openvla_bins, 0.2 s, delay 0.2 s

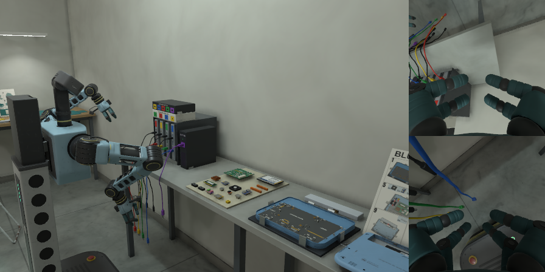R -360 439 1660, 40 82 42, 10 41 -91, 36, tips 19 -26 111, 19 26 111, -19 18 131, -19 -19 131. L -546 -94 1927, 50 79 36, -31 -22 92, 23, tips 19 20 109, 19 -20 109, -19 -19 109, -19 20 109. Base. Camera 1324, -1 -97 -24

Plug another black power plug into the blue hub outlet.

129 113 128 139 115 86 83 128 128 128 128 128 128 128 128 128 128 128 128 128 128 128 128 128 128 53 128 128 128 128 128 128 128 128 128 128 128 128 128 128 128
